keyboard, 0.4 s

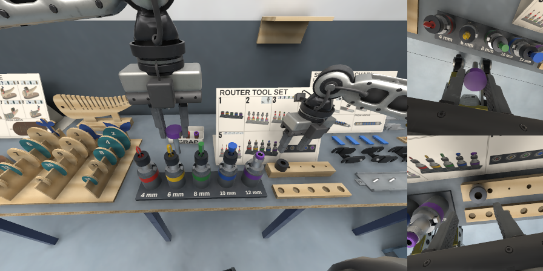R 281 317 302, -1 100 0, 99 0 14, 58. L -60 176 215, 0 100 0, 100 0 7, 33. Base. Camera 463, 0 66 75, 100 0 0

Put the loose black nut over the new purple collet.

R> d6 f39 w2 q5 L> x10
